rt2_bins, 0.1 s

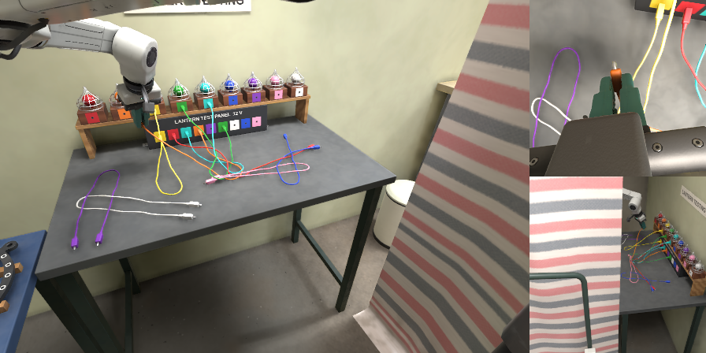R 798 223 989, 41 15 -90, 33 -94 0, 11. Base. Camera -33 187 1309, 76 -33 -56, -39 -92 1

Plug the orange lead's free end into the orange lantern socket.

0 141 136 129 129 126 111 255 128 128 128
